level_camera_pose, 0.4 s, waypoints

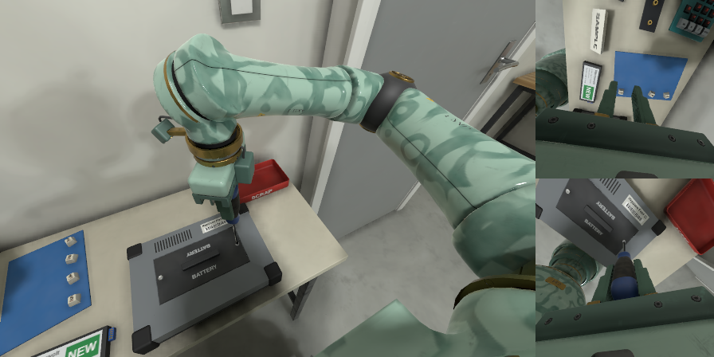R -65 307 226, 0 100 2, 14 -2 99, 29. L -478 336 71, 1 100 1, -45 -1 89, 24. Base. Camera 505, 0 73 68, 100 0 0
R484577307500600502514498599029 L381584268501600501455499589024 B500500500

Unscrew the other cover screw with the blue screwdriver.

R484575306500600500580500560000
